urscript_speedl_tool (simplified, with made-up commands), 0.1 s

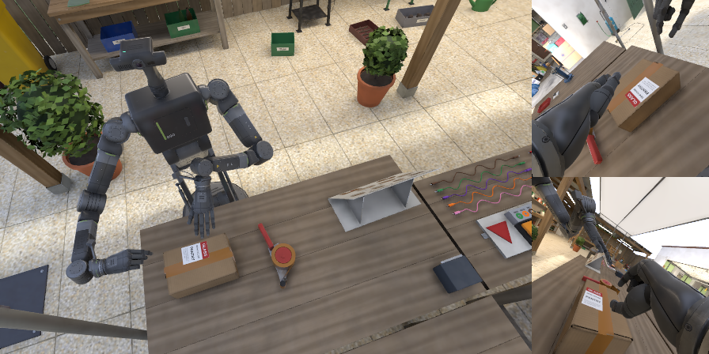R -520 1051 318, 66 71 25, 70 -70 11, 18, tips 15 24 124, 15 70 125, 7 44 74, -10 40 66, -22 39 60. L -322 1059 488, -9 99 -9, -6 9 99, 30, tips 55 -104 75, 27 -143 97, 5 -153 102, -18 -145 97, -40 -123 85. Base. Camera 1281, -4 84 54, 100 5 0

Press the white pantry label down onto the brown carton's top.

right: speedl(in_tool([0.000, 0.000, 0.000, 0.00, 0.00, 0.00]), a=5)
right: rq_move(207)
right: set_thumb([0.000, 0.000, 0.000])
right: set_index([0.000, 0.000, 0.000])
right: set_middle([0.000, 0.000, 0.000])
right: set_ring([0.000, 0.000, 0.000])
right: set_little([0.000, 0.000, 0.000])
left: speedl(in_tool([-0.246, 0.052, -0.091, 0.11, -0.12, -0.19]), a=5)
left: rq_move(175)
left: set_thumb([0.000, 0.000, 0.000])
left: set_index([0.000, 0.000, 0.000])
left: set_middle([0.000, 0.000, 0.000])
left: set_ring([0.000, 0.000, 0.000])
left: set_little([0.000, 0.000, 0.000])
set_base([0.000, 0.000, 0.00])
